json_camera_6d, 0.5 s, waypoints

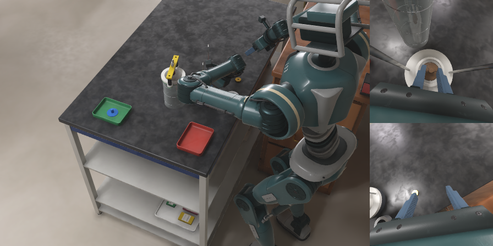R 309 -335 1996, -40 23 89, 70 -55 46, 71. L 94 -156 1917, -53 38 76, 35 -72 60, 27. Base. Camera 1415, -3 -65 -76
{"right": {"position": [0.309, -0.335, 1.996], "rotation": [-0.596, -0.801, -0.060, 0.696, -0.553, 0.457], "gripper": 0.071}, "left": {"position": [0.094, -0.156, 1.917], "rotation": [-0.771, -0.586, -0.251, 0.349, -0.717, 0.603], "gripper": 0.027}, "base": [0.000, 0.000, 0.000]}

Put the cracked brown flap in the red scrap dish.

{"right": {"position": [0.309, -0.335, 1.996], "rotation": [-0.596, -0.801, -0.060, 0.696, -0.553, 0.457], "gripper": 0.071}, "left": {"position": [0.088, -0.152, 1.926], "rotation": [-0.771, -0.586, -0.251, 0.350, -0.718, 0.601], "gripper": 0.027}, "base": [0.000, 0.000, 0.000]}
